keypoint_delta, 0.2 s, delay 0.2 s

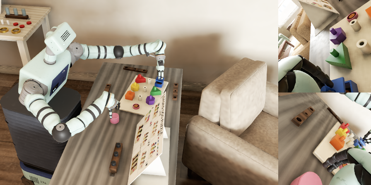R -137 1193 1324, 0 100 0, 36 0 93, 69, tips 13 -1 105, 17 80 106, 3 80 105. L 142 1177 1654, -1 100 0, -19 0 98, 7, tips 13 -28 104, 18 -47 105, 3 -50 105. Base. Camera 1260, 0 62 78, 100 -1 0

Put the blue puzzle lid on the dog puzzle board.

R500512500502500503498500495t500503500i500498500m500499500 L495505501507500490504499504t499493498i500503499m501505498 B500500500
